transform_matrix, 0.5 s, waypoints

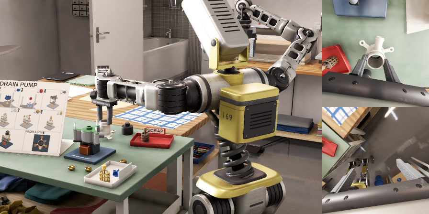R 370 -350 360, 0 0 -100, 0 -100 0, 110. L 606 197 89, 0 0 -100, 94 35 0, 45. Base. Camera -1167 1028 704, 81 -51 -27, -53 -85 0
right matrix: 1.000 -0.001 0.000 0.370 -0.001 -1.000 0.000 -0.350 0.000 0.000 -1.000 0.360; gripper: 0.110
left matrix: -0.349 0.937 -0.004 0.606 0.937 0.349 0.000 0.197 0.002 -0.004 -1.000 0.089; gripper: 0.045
base: 0.000 0.000 0.000

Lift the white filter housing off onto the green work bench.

left matrix: -0.339 0.941 0.002 0.606 0.941 0.339 0.001 0.197 0.001 0.002 -1.000 0.067; gripper: 0.035
